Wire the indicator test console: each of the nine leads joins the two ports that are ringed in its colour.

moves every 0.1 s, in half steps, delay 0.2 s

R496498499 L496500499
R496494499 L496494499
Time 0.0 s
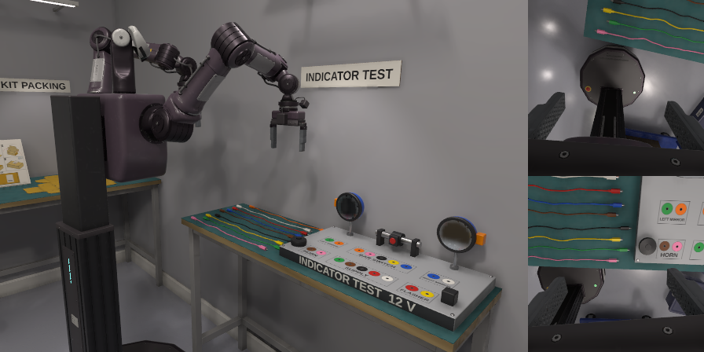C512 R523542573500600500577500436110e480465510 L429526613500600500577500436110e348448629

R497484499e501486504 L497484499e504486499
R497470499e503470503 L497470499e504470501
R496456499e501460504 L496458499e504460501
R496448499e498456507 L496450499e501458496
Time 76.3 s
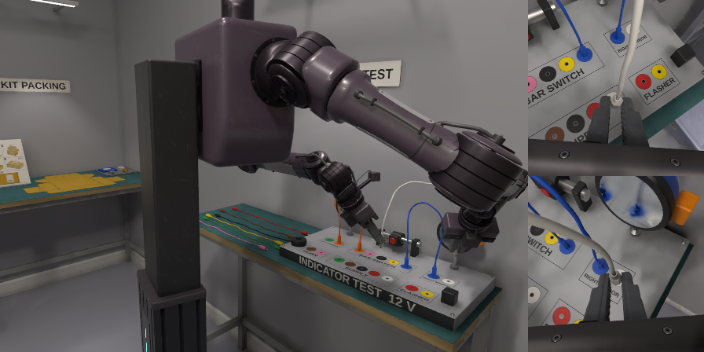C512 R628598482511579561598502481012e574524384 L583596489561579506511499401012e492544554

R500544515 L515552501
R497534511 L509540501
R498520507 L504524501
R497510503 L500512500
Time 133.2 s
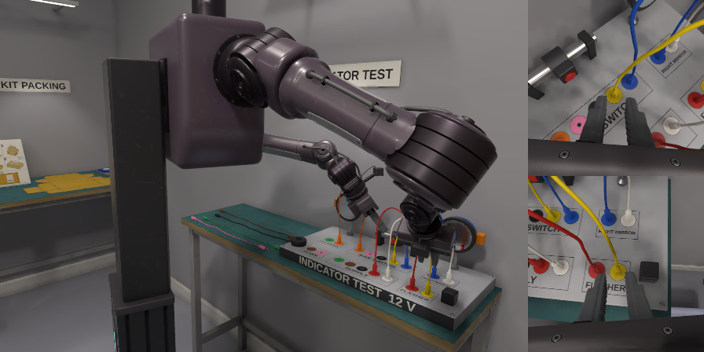C512 R601588461536578550580502440019e551512357 L591588515562579496495500400020e483530561

R493418492497500499500 L462420487
R496430495 L465430484
R502444499 L471446482
R503456503499500498500 L476458483
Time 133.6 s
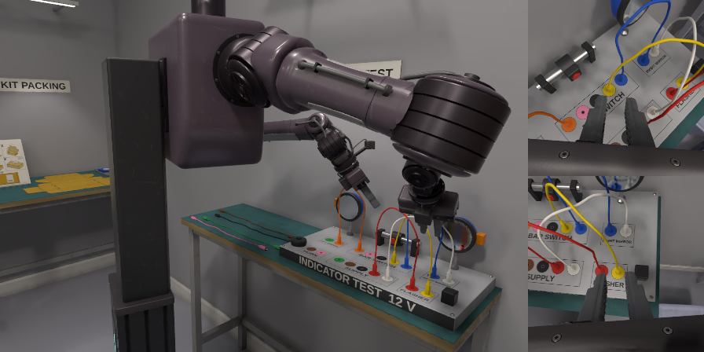C512 R600570458537579549580501440019e550504353 L583570513562578496494500400020e482527564

R504472505 L481472485501500502500
R501484504 L486480488
R501492502 L491490492
R499496503
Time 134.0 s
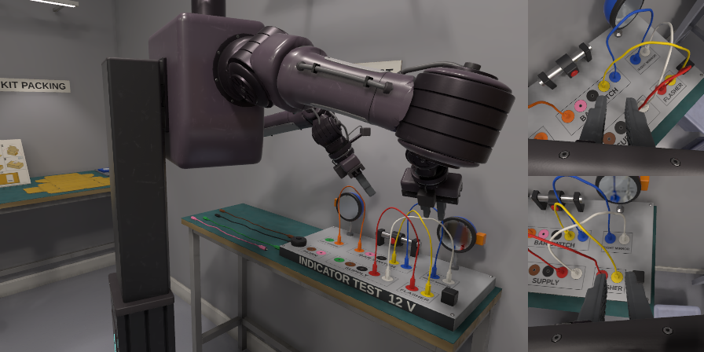C512 R601564459537579549580500440019e551503353 L579563509561579496494500400020e484526564

hold
hold
hold
B498504502
B494511505
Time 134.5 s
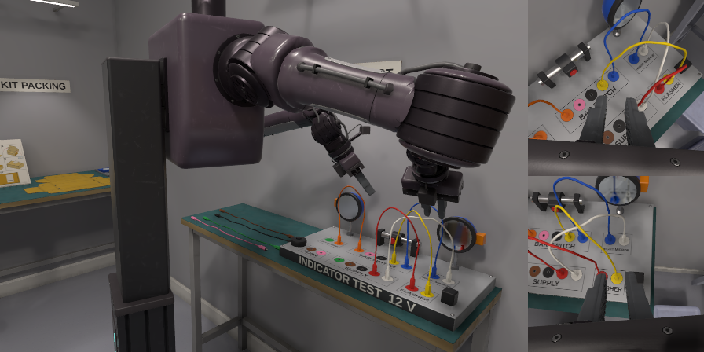C512 R602563459537579549580500440019e551503354 L579563509561579496494500400020e484526564

B490520508
L490496507499500498500 B486528511
B482536515
B479542518
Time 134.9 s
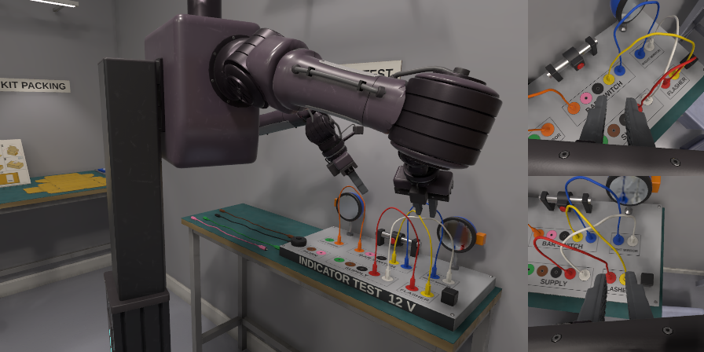C512 R595564467536579550581500441019e546503361 L571563516561579498496500400020e474526570

L496498499 B476548520
B473552521
B471556523
B470558524
